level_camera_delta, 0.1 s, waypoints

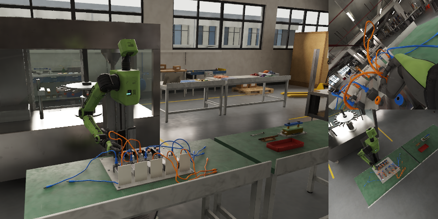R -261 678 1605, 96 21 -16, -17 0 -99, 0, tips 18 36 106, 19 53 107, 6 44 63, -10 42 57. Base. Camera 1629, 0 24 97, 100 -1 0

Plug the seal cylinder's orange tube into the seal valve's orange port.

R500505500499500499501t502513493i503487492m500500500r500501499 B501500500
